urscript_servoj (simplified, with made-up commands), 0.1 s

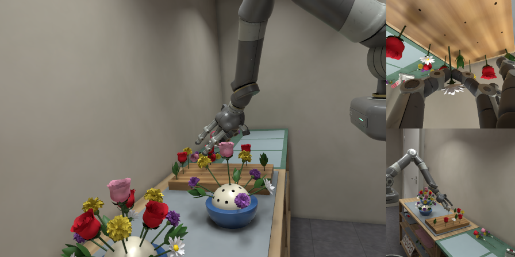R joints -28 49 -52 124 -41 -21 3, 609 -231 181, 47 -40 -79, 64 77 -1, 0, tips 0 -11 175, 30 96 176, 0 10 177, -30 95 176. Torso joints 865. Base. Camera 321 837 426, 35 -92 -16, -94 -34 -9
servoj([-0.4953, 0.8616, -0.9039, 2.1560, -0.7210, -0.3724, 0.0587])
rq_move(255)
set_thumb([0.000, -0.011, 0.175])
set_index([0.030, 0.096, 0.176])
set_middle([0.000, 0.010, 0.177])
set_ring([-0.030, 0.095, 0.176])
set_torso([0.865])
set_base([0.000, 0.000, 0.0000])

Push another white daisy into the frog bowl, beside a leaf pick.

servoj([-0.5086, 0.7347, -0.8467, 2.1539, -0.9446, -0.1821, 0.0354])
set_thumb([0.000, 0.002, 0.169])
set_index([0.030, 0.094, 0.177])
set_middle([0.000, -0.011, 0.167])
set_base([0.000, 0.000, -0.0001])
